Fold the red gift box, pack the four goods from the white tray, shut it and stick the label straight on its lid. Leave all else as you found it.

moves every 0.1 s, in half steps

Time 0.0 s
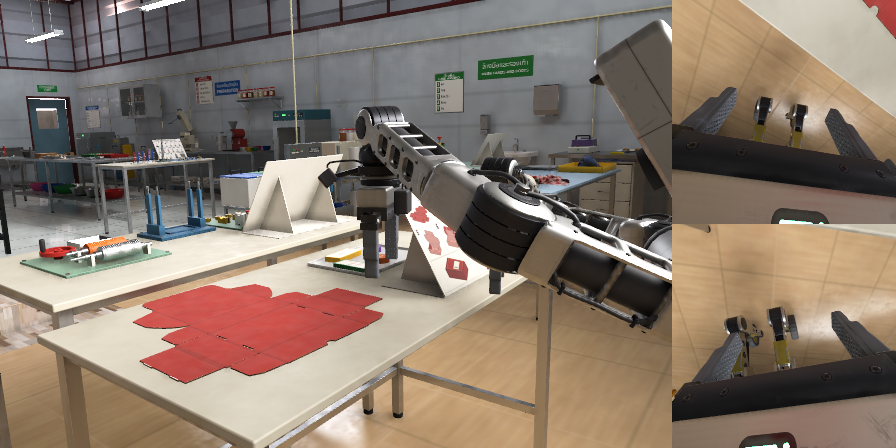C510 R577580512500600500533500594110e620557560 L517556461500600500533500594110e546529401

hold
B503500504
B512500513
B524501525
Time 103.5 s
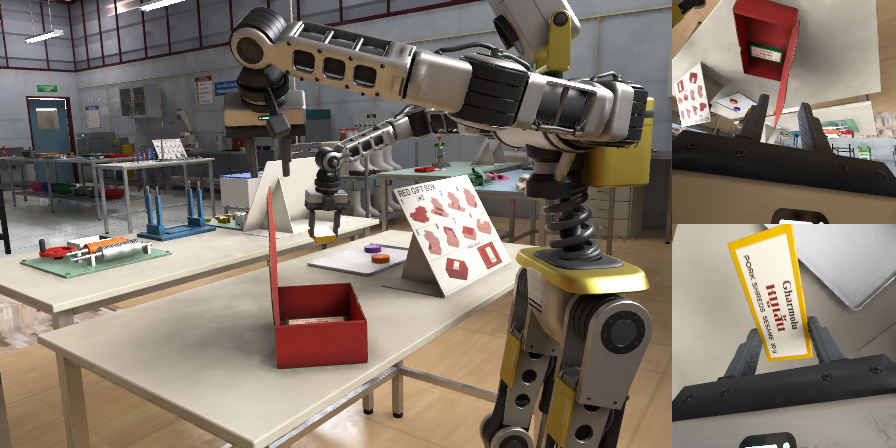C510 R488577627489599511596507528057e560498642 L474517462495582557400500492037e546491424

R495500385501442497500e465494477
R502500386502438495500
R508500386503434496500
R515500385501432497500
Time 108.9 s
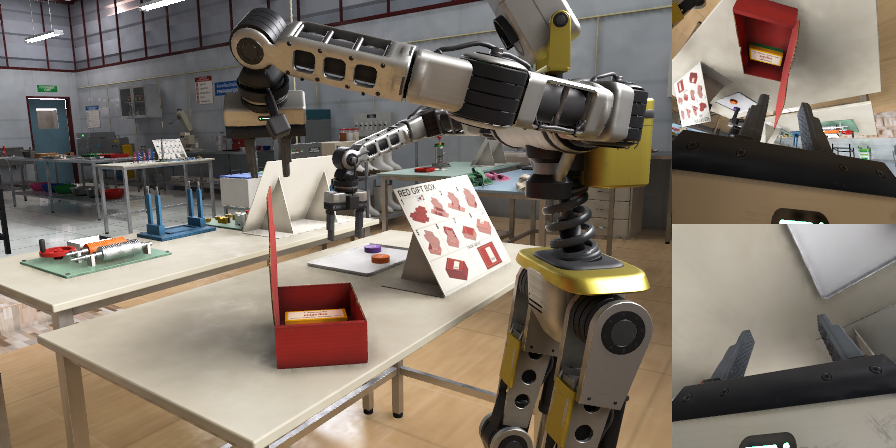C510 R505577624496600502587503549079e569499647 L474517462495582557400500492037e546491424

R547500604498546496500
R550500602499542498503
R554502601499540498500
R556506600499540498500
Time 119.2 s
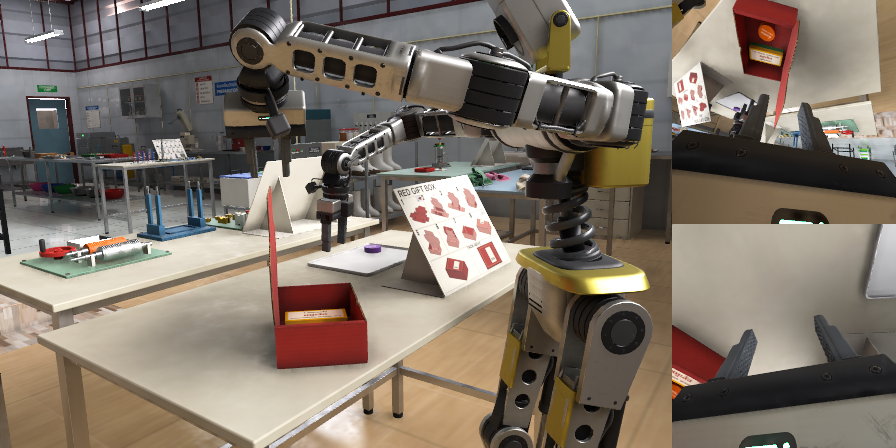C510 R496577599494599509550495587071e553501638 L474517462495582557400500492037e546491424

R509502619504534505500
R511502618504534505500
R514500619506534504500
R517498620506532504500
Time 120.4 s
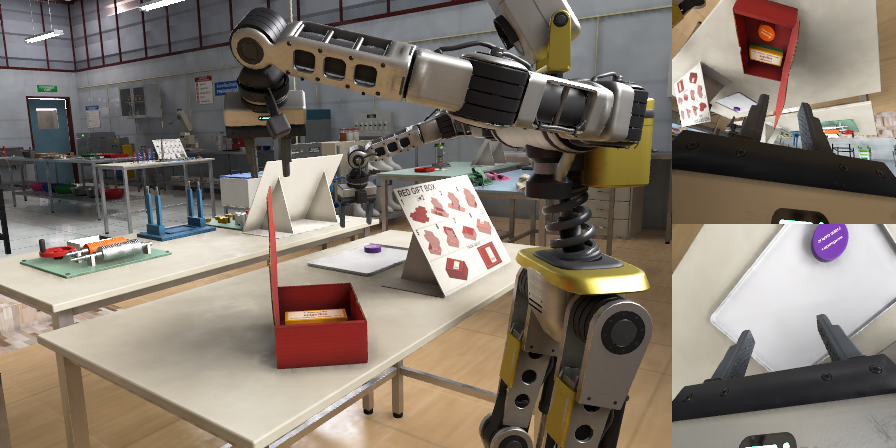C510 R514578676496597523596497529077e584501651 L474517462495582557400500492037e546491424

R546510609504528503500
R546520607504528503500
R543538597504526503500
R537548584504522503500
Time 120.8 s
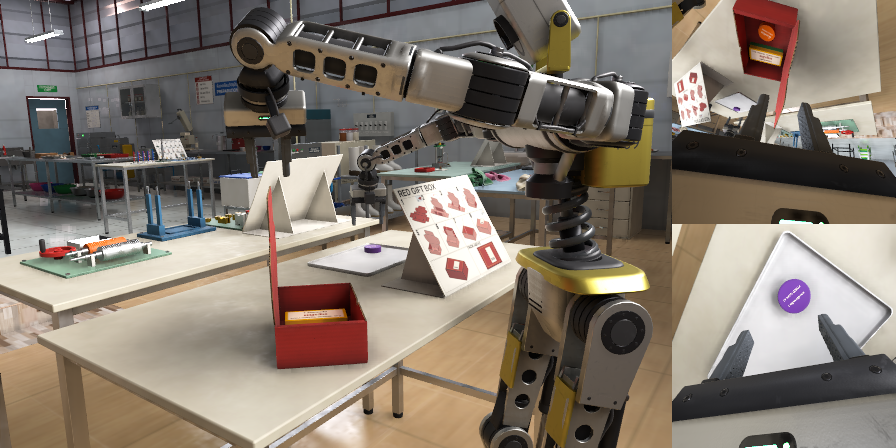C510 R525582699499597526600499508080e583502651 L474517462495582557400500492037e546491424

R522534552504512503500
R506512517503504501500
hold
hold
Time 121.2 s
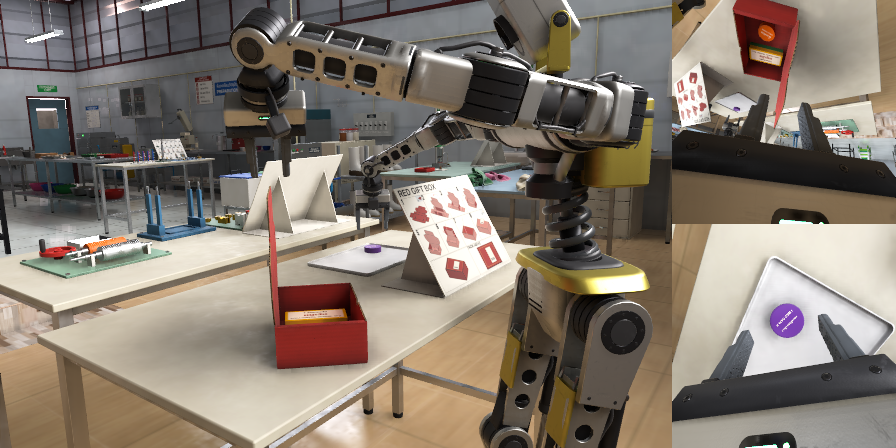C510 R528587706499596527600500503080e579504650 L474517462495582557400500492037e546491424

hold
hold
R503518505500502500500
R504534509
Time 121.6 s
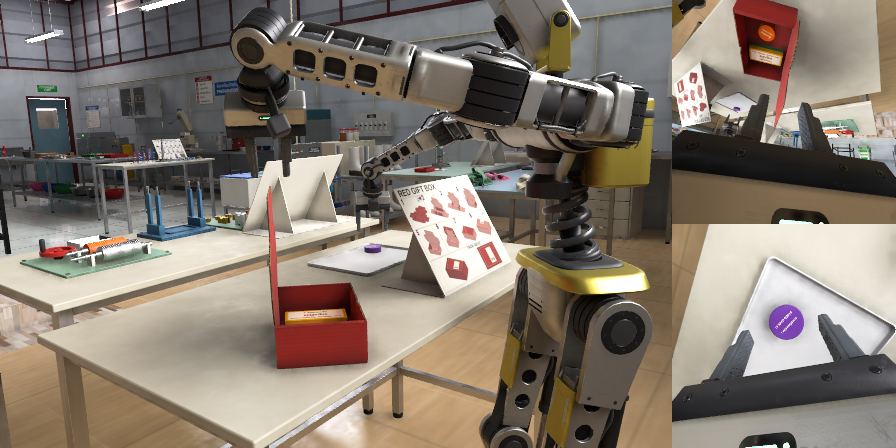C510 R528589706500596527600500502080e578505649 L474517462495582557400500492037e546491424

R501528506
hold
R502500499503500501500
hold
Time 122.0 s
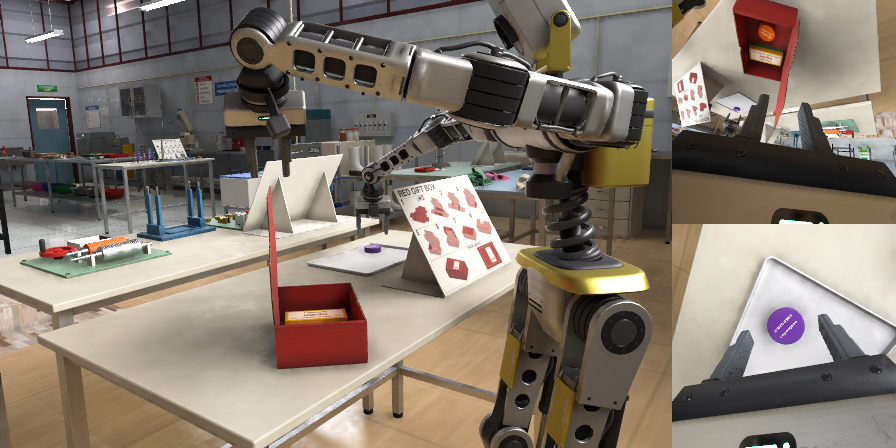C510 R528592707499596528600500502080e577506649 L474517462495582557400500492037e546491424

hold
R498518501498502501500
R498536501497502499497
R497552499
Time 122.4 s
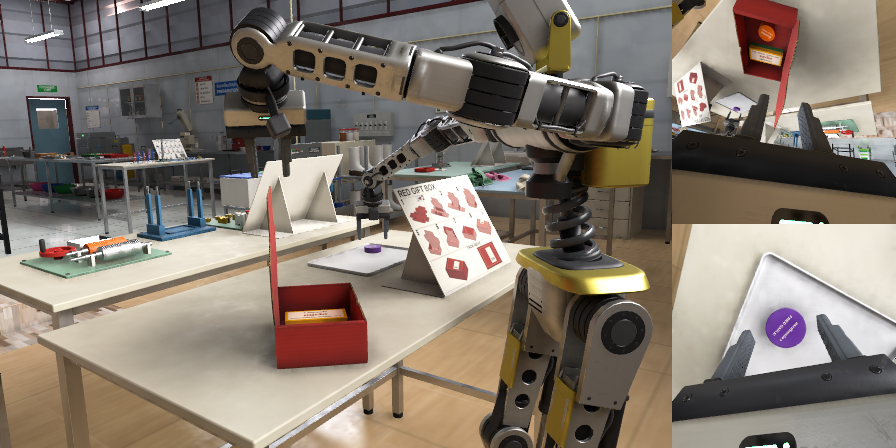C510 R528597707500596527600500501077e574508648 L474517462495582557400500492037e546491424

R500556500
R500544500
R500528500
R500514500
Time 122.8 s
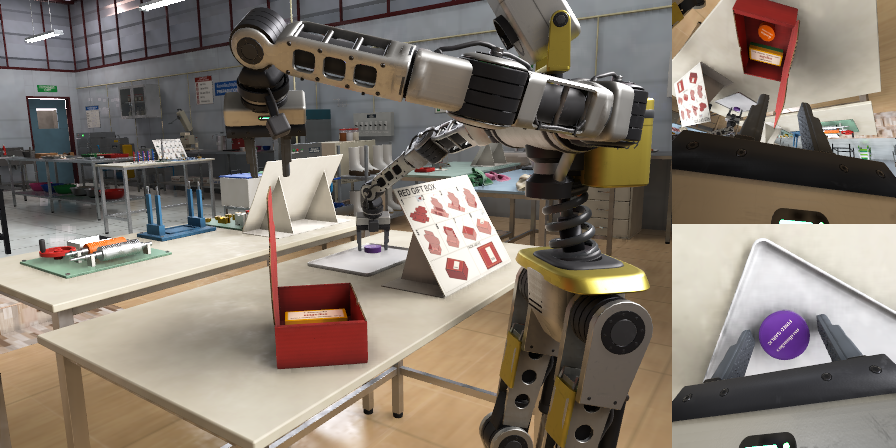C510 R528606707500596527600500501077e569516644 L474517462495582557400500492037e546491424

hold
hold
R500498500500500500472
hold
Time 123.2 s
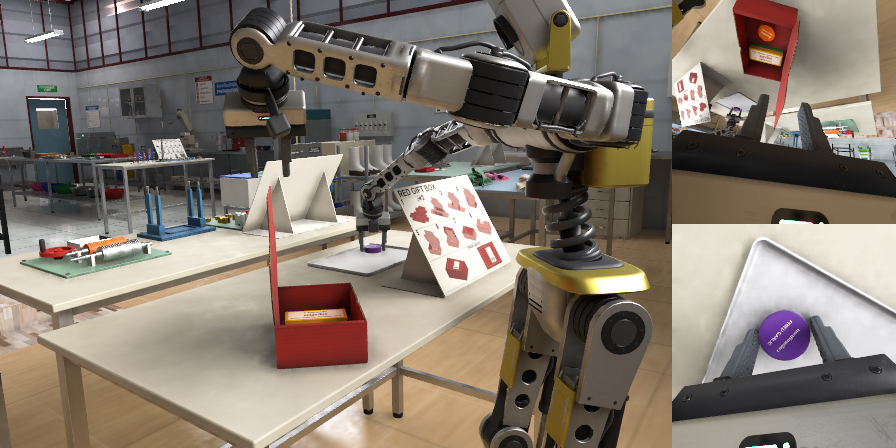C510 R528606707500596527600500501057e568517644 L474517462495582557400500492037e546491424

hold
hold
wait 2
R500480500500500500490
R500454500
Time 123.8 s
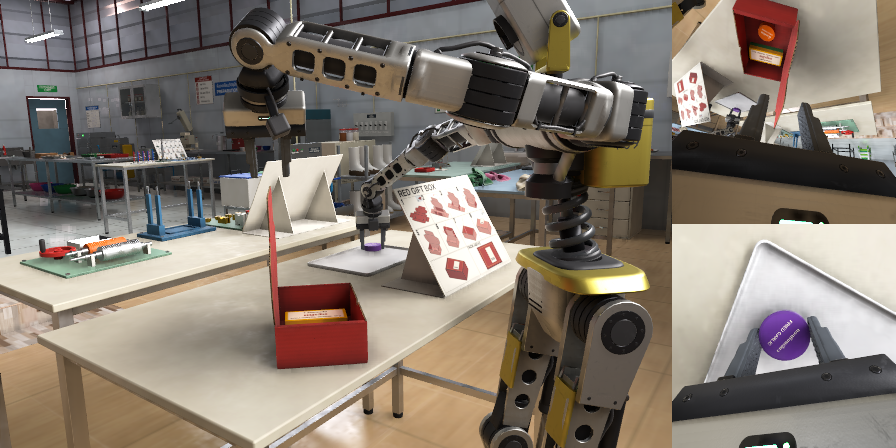C510 R528603707500596527600500501056e569515645 L474517462495582557400500492037e546491424

R500418500
R497396493498498501500
R485404463498490501500
R468426431500480500500
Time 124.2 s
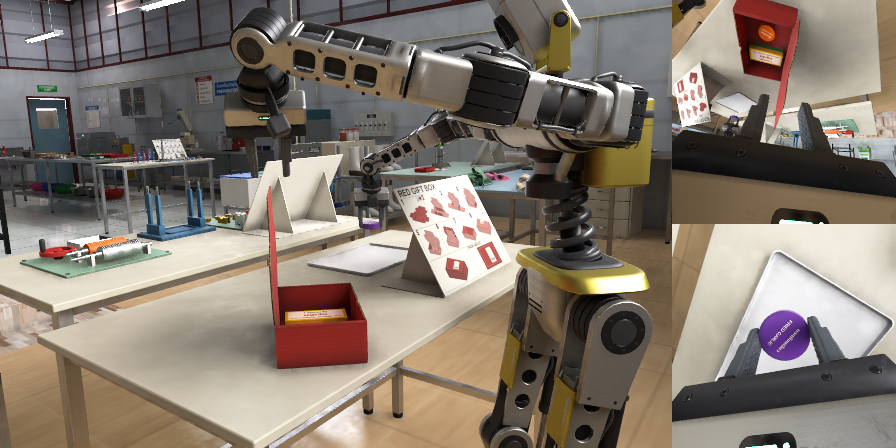C510 R526583701498596527600500506056e581503650 L474517462495582557400500492037e546491424

R454452407500474500500
R447474392499472498500
R447490388499470498500
R447496386500468500500
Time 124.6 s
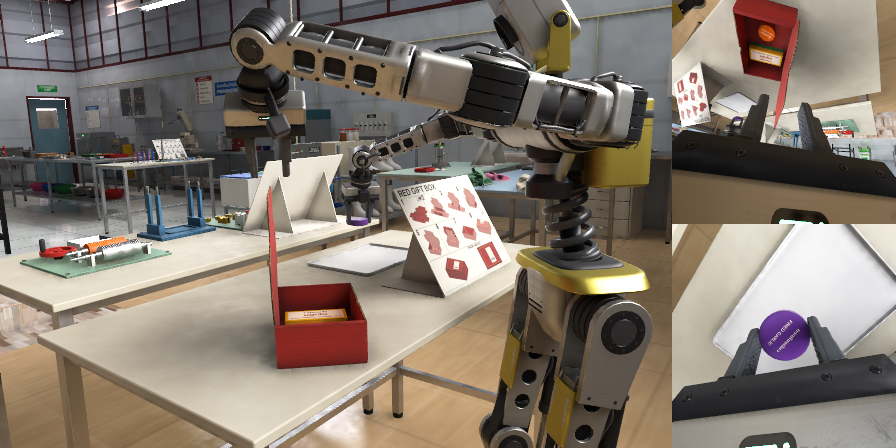C510 R514577679493596526596500528056e586501651 L474517462495582557400500492037e546491424

R450500384498468501500
R455500384498468501500
R463500383500468500500
R466502381499466498500
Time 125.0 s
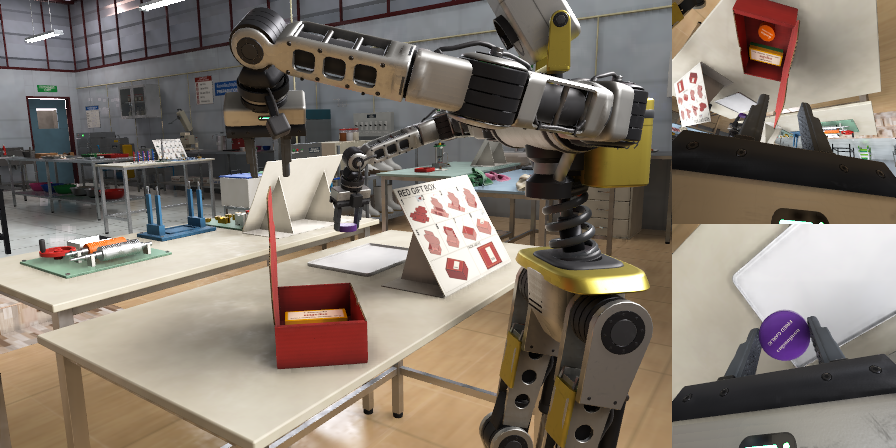C510 R504577653486596524586500551056e581502650 L474517462495582557400500492037e546491424

R470502379499466498500
R474500378500466500500e459500488
R480500377498466501500e456496487
R483500378498466501500
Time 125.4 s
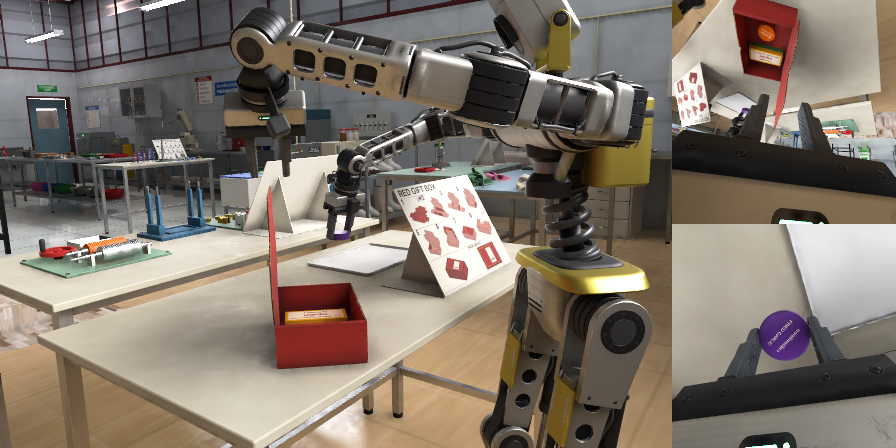C510 R499577626480596519570500572056e572502647 L474518462495582557400500492037e546491424

R486500376500466500500
R489500377500466500500
R493500377499466498500
R495500376499464498500
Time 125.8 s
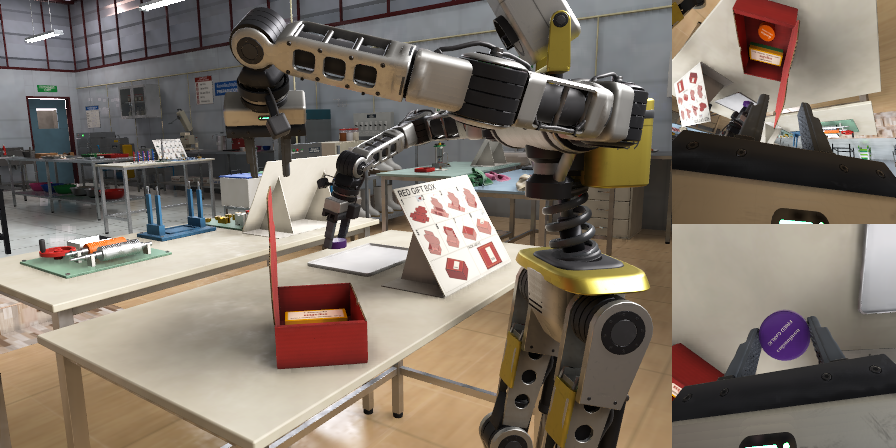C510 R496577599477596513549500587056e559504642 L474517462495582557400500492037e546491424

R495500376500464500500e438506456
R495500376498466501500e433500445
R496500374498468501500e434504440
R497500376500470500500e434508429
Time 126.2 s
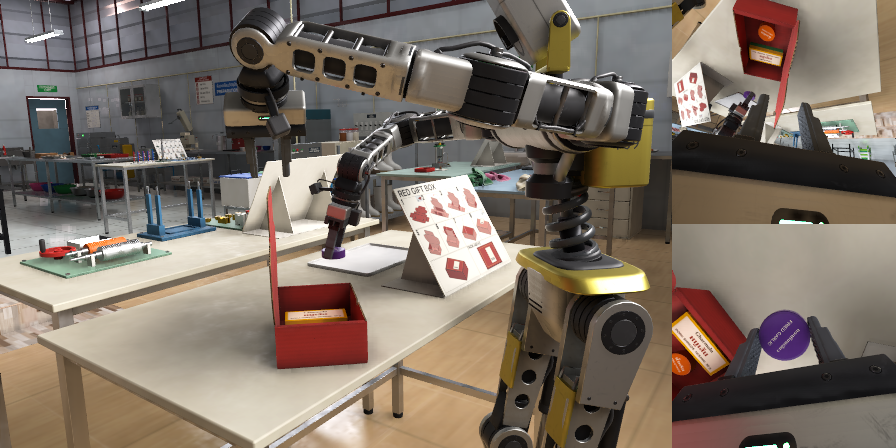C510 R495577571474596507525500597056e545505630 L474517462495582557400500492037e546491424

R495502376500472500500
R495502376498474501500
R495502376498476501500
R493504377500476500500
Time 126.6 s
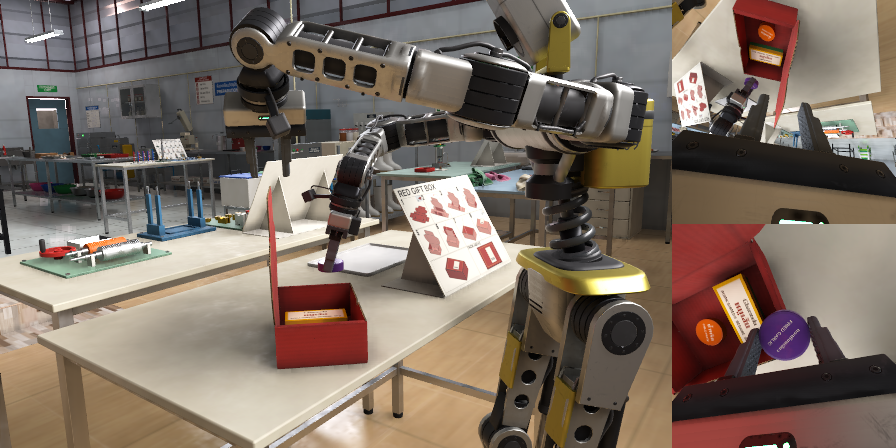C510 R493578544473596502506500600056e531507612 L474517462495582557400500492037e546491424

R493504377500480500500
R493504377498484501500
R491504378498486501500
R490506385498490501500
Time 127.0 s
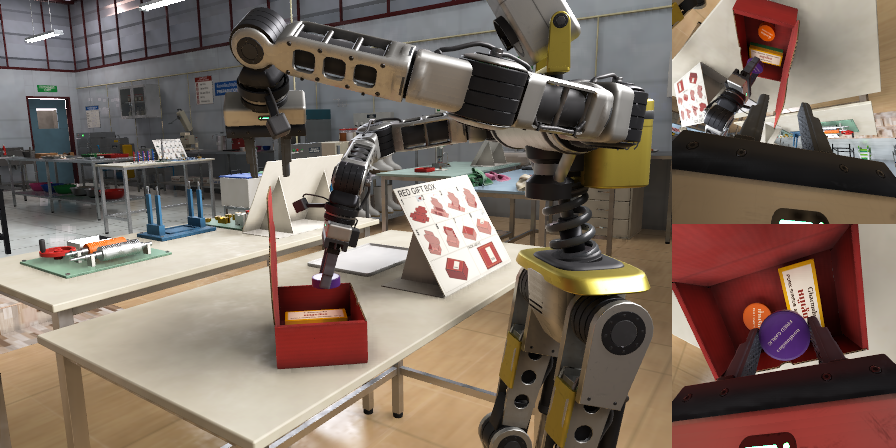C510 R491579517473596498494500600056e524510589 L474517462495582557400500492037e546491424

R492504411
R493502443500498500500
R496500473
hold
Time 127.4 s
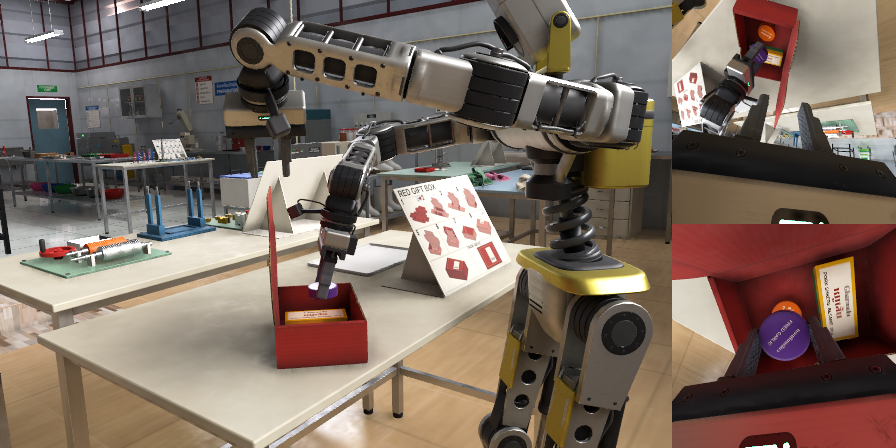C510 R490580506474596498492500600056e523511575 L474517462495582557400500492037e546491424

hold
hold
hold
R497520499
R496542500499500503500
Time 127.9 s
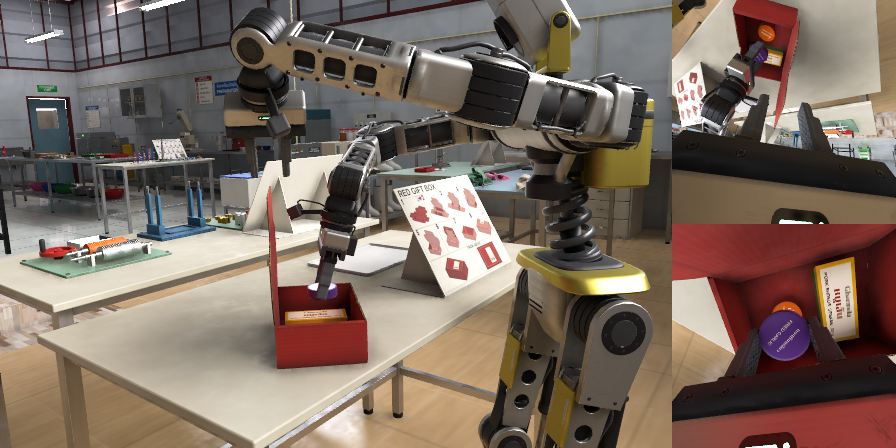C510 R489581506474596498492500600056e523512575 L474517462495582557400500492037e546491424

R496560500
R495568498
R497566499
R500556500
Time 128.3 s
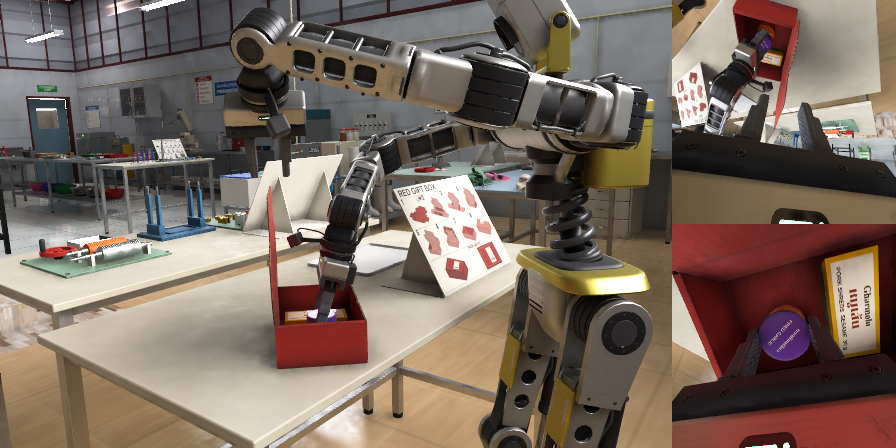C510 R489595506473596498492500600056e525520572 L474517462495582557400500492037e546491424

R498540501
R500524500500500500514
R500510500500500500512
hold
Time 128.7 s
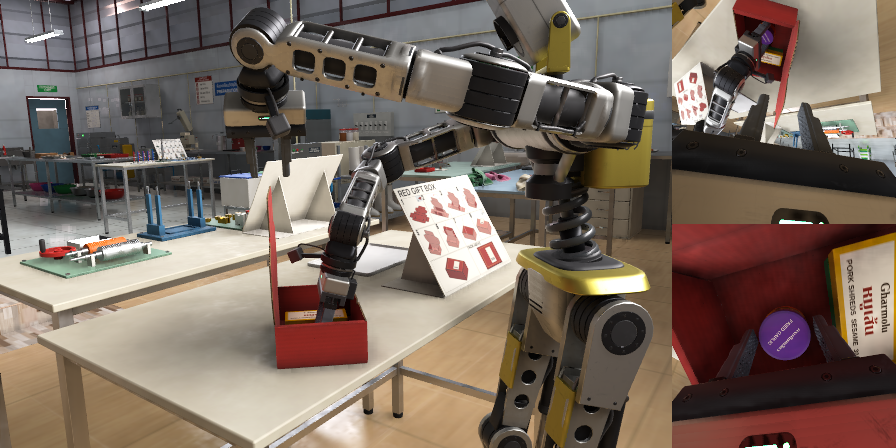C510 R488601506473596498492500600068e526523571 L474517462495582557400500492037e546491424

hold
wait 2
R500494500
R503468501
R504436503
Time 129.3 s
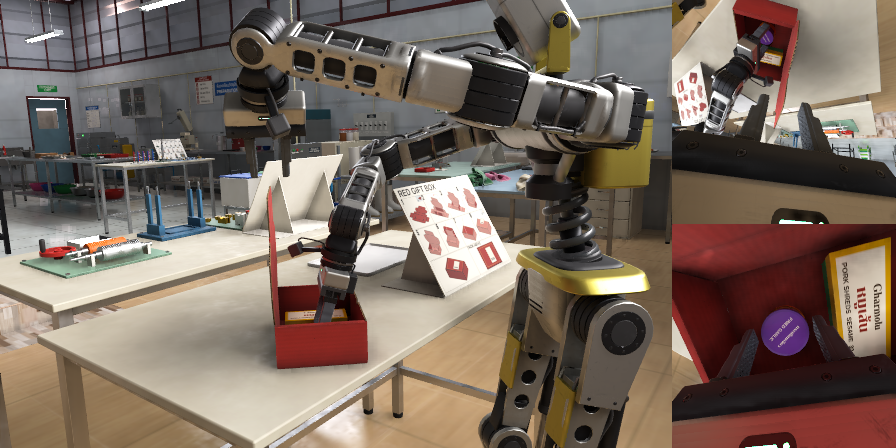C510 R489596506472596498492500600068e526521571 L474517462495582557400500492037e546491424

R511406508
R518392520499502498495
R519394544496514495500
R512404567494526492492
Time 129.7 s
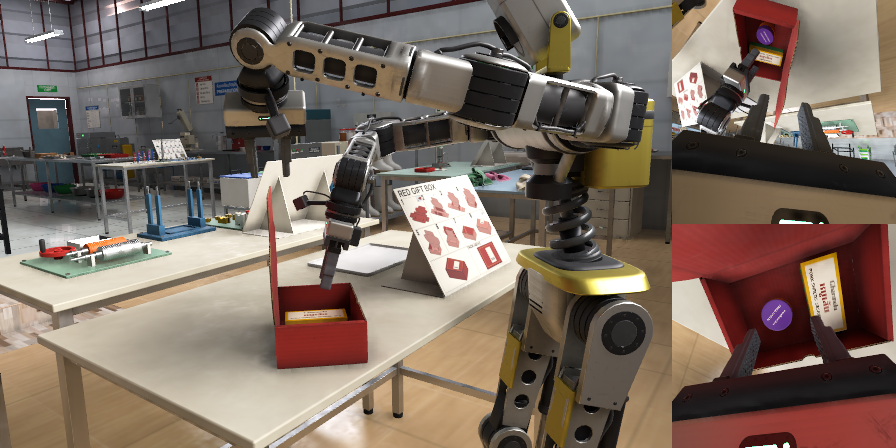C510 R492574513474596497499503600056e523509581 L474517462495582557400500492037e546491424

R506412583492534488500
R502418590491540486493
R499422593491544486500
R496424595489546485494
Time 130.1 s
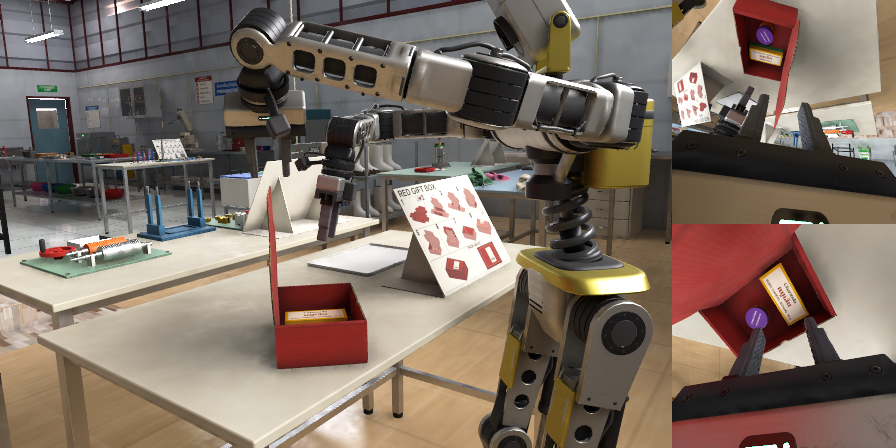C510 R493556532482598497529509595043e526501600 L474517462495582557400500492037e546491424

R488422592488548484500
R478420585487554482496
R466416573487560482500
R455414565486562480500
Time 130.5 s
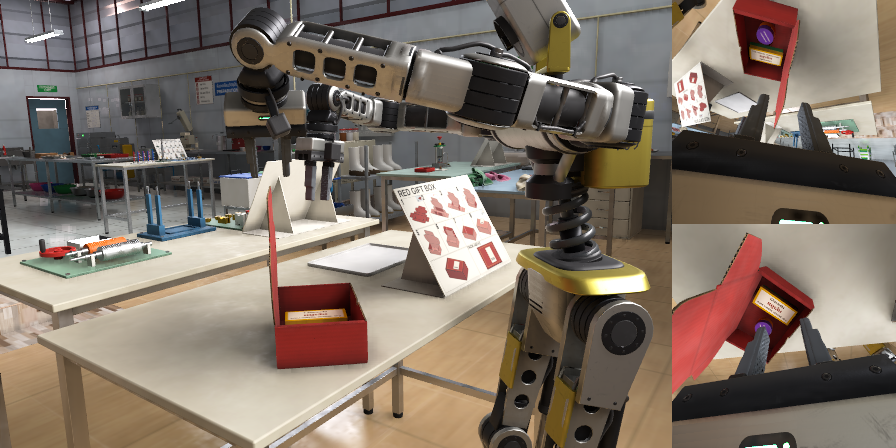C510 R487537550492599491567512573039e532495613 L474517462495582557400500492037e546491424

R444412555484564479500
R436412543484566479497
R430414530484566481500
R429420522485564483500
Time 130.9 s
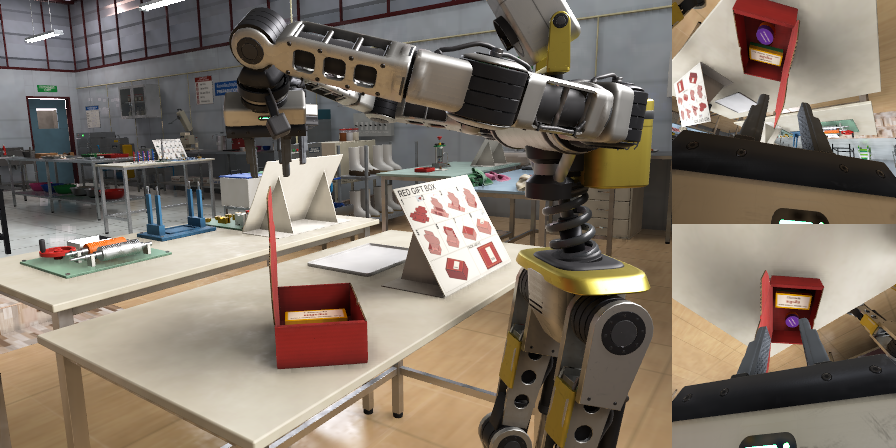C510 R473518559501598480595506531036e531488609 L474517462495582557400500492037e546491424

R441438515489552485500
R458460509493536490500
R475480503496518495500
hold
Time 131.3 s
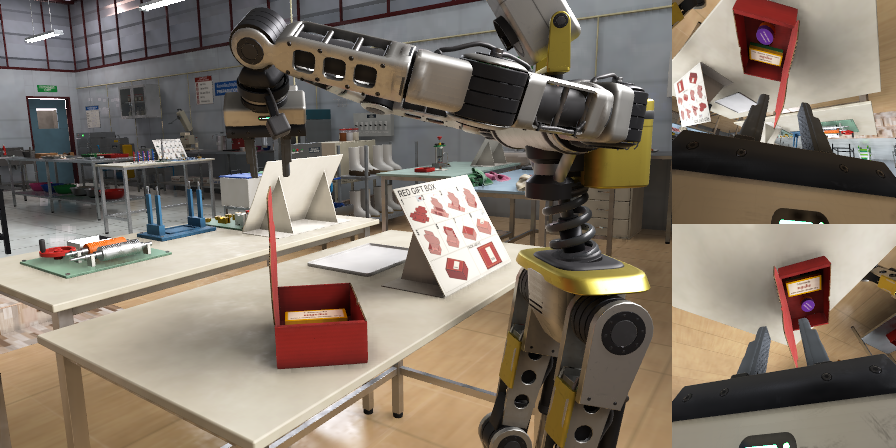C510 R466510561503596474600499508036e528482599 L474517462495582557400500492037e546491424

R498500501
hold
hold
Re504488505
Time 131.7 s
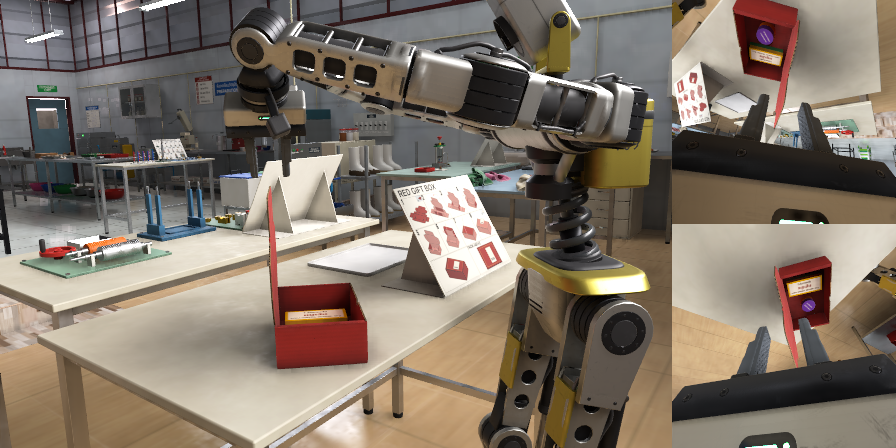C510 R465511561502597474600500508036e528482599 L474517462495582557400500492037e546491424

Re506476504
Re508474503
Re507476501
Re509476500
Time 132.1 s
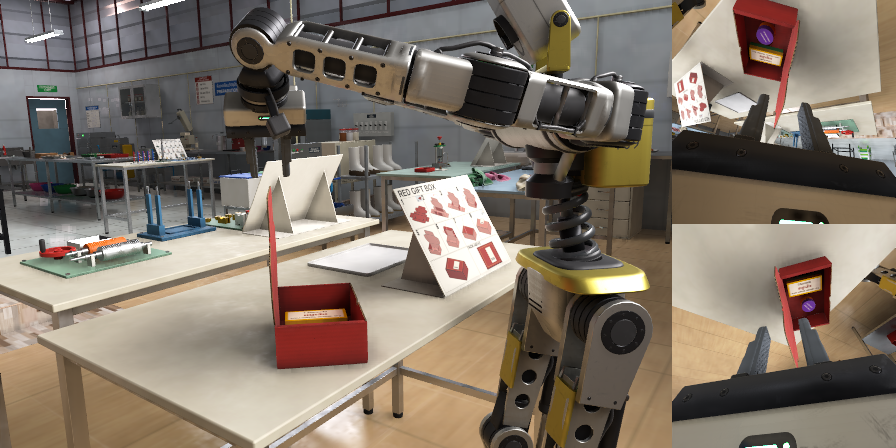C510 R465511561502597474600500508036e529477599 L474517462495582557400500492037e546491424

Re507476497
Re507476497
Re506478495
hold
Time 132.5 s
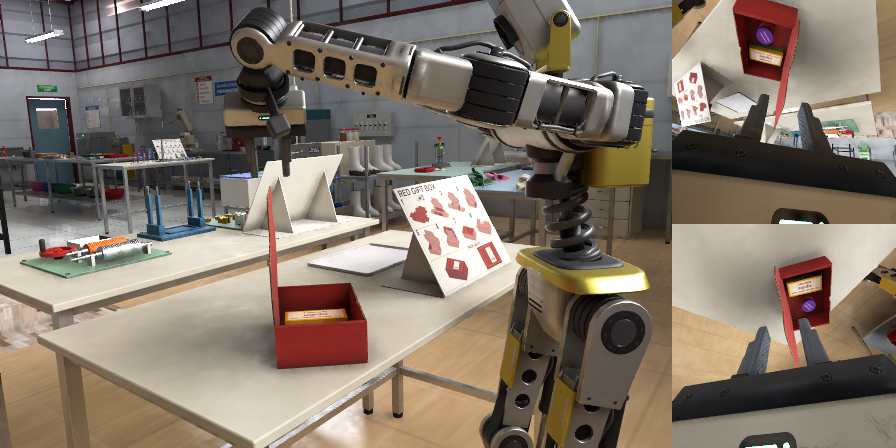C510 R465511561502597474600500508036e531472599 L474517462495582557400500492037e546491424

hold
hold
L500500500
R500508500e500506500 L500508500e500508500
R500520500e500518500 L500520500e500520500
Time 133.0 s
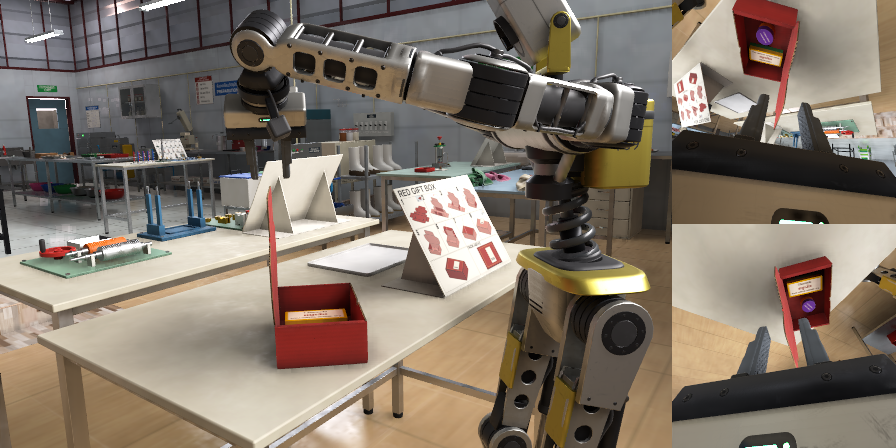C510 R466512561502597474600500509036e531472599 L474519462495582557400500492037e546491424

R500532500e500532500 L500532500e500532500
R500542500e501540502 L500542500e500540500
R500552500e500544504 L500552500e501546497
R500548500e499542503 L500548500e501544497
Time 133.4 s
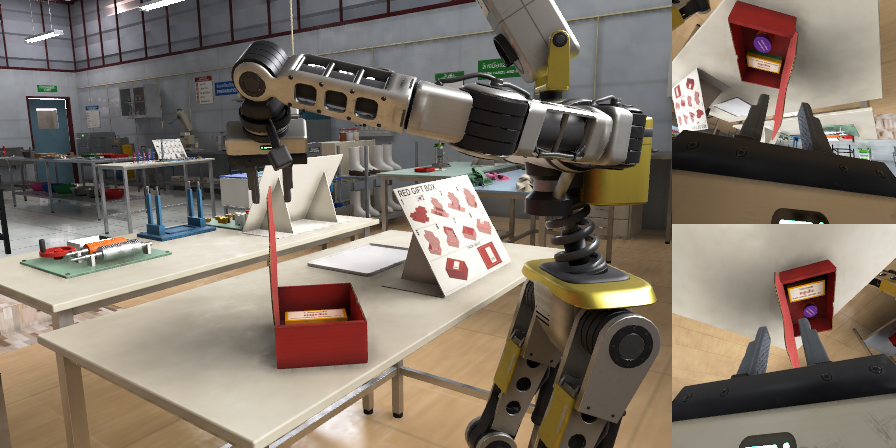C510 R466522561502597474600500509036e531480599 L474529462495582557400500492037e546500423

R500542500e500540500 L500542500e500540500
R500540500e500542500 L500542500e500542500
R500542500e500542500 L500542500e500542500
R500540500e500540500 L500540500e500542500
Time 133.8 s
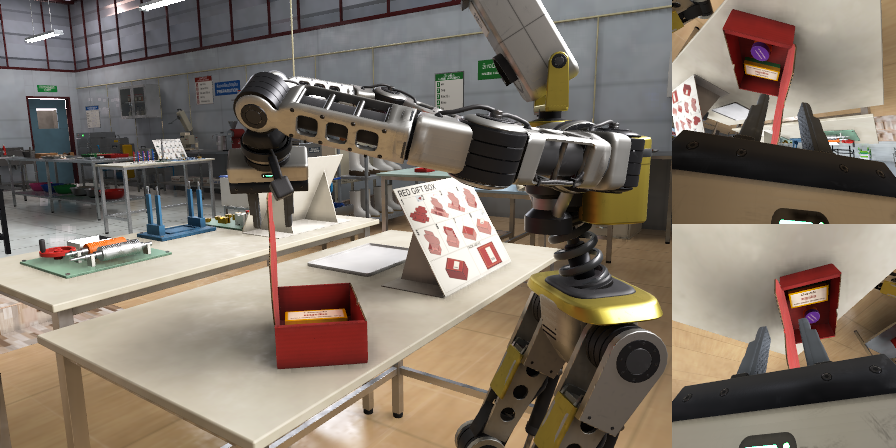C510 R465531561502597474600500508036e531489599 L474538462495582557400500492037e546509423

R500538500e500540500 L500538500e500540500
R500538500e500540500 L500540500e500540500
R500538500e500538500 L500536500e500538500
R500536500e500536500 L500536500e500536500
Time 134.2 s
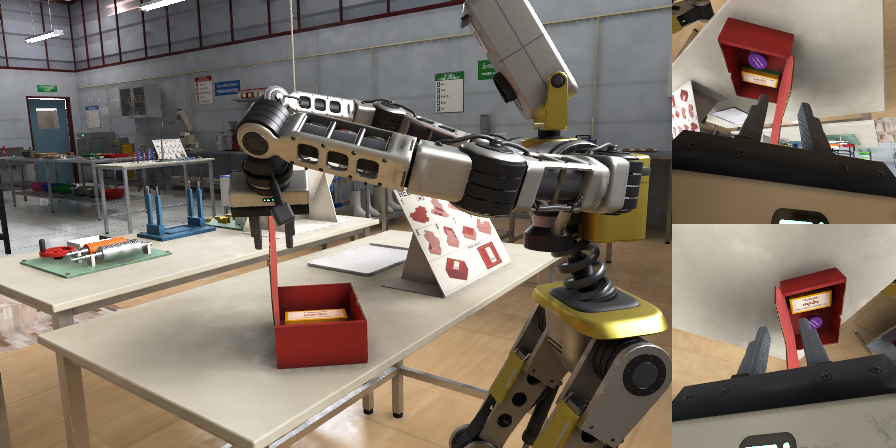C510 R465540561502597474600500509036e531498599 L474546462495582557400500492037e546518423

R500534500e500536500 L501536502e500534500
R500532500e501534497 L500532500e499534503
R500524500e501532493 L500522500e497530504
R500510500 L500510500
